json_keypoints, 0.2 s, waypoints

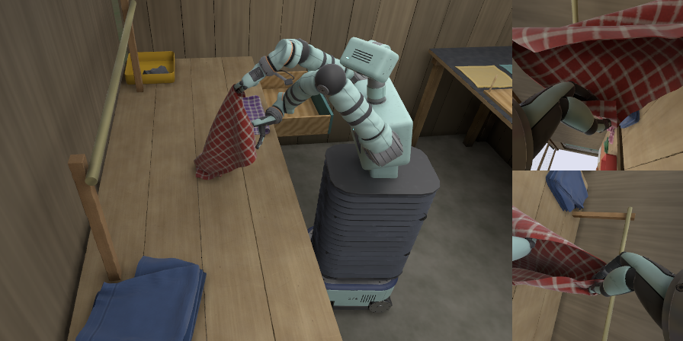R 571 86 1224, 52 -47 -71, 67 75 0, 0, tips 10 35 105, 18 39 104, 3 41 107. L 515 155 1049, 15 70 -70, -84 -28 -46, 19, tips 13 -23 104, 18 -56 105, 3 -54 105. Base. Camera 541 1262 1893, -3 -75 -66, -100 0 4
{"right": {"points": [508.5, 142.2, 1308.9, 564.7, 78.6, 1223.5, 578.1, 93.5, 1223.5], "thumb": [10.2, 34.8, 104.9], "index": [17.7, 38.5, 104.2], "middle": [3.0, 40.9, 107.1]}, "left": {"points": [497.7, 71.5, 1133.3, 499.2, 150.0, 1040.5, 531.7, 160.9, 1058.3], "thumb": [13.1, -23.4, 104.4], "index": [17.6, -55.7, 105.1], "middle": [3.4, -53.7, 105.1]}, "base": [0.0, 0.0, 0.000]}

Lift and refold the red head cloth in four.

{"right": {"points": [508.6, 142.2, 1308.9, 564.8, 78.6, 1223.5, 578.2, 93.5, 1223.6], "thumb": [18.4, 73.7, 80.2], "index": [14.5, 15.9, 89.7], "middle": [5.1, 24.6, 96.9]}, "left": {"points": [497.6, 71.8, 1133.0, 502.3, 151.3, 1041.9, 528.4, 160.1, 1056.2], "thumb": [13.1, -26.6, 104.4], "index": [17.6, -51.6, 105.1], "middle": [3.4, -48.7, 105.1]}, "base": [0.2, 0.1, 0.000]}
